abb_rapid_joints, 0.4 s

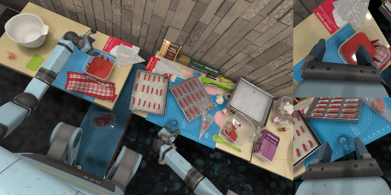R joints 29 52 -84 103 -28 -71 -64, 489 -363 67, 83 -31 -47, -36 -93 -1, 65. L joints 31 14 -11 65 44 -67 133, 752 279 139, 42 -45 -79, -73 -69 0, 86. Torso joints 7. Camera 244 -109 1164, 31 -3 -95, 36 -92 15
T_ROB_R: MoveAbsJ [28.6,52.3,-84.1,103.0,-28.4,-71.2,-64.3], vmax, fine, tool0;
T_ROB_R: g_MoveTo 64.5;
T_ROB_L: MoveAbsJ [31.3,13.7,-11.4,65.2,44.2,-67.0,133.1], vmax, fine, tool0;
T_ROB_L: g_MoveTo 86.1;
Set_torso [6.6];

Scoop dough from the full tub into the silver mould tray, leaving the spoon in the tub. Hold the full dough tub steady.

T_ROB_R: MoveAbsJ [28.6,52.3,-84.1,102.8,-28.8,-70.9,-64.2], vmax, fine, tool0;
T_ROB_L: MoveAbsJ [31.3,13.6,-11.4,64.9,44.2,-66.7,132.9], vmax, fine, tool0;
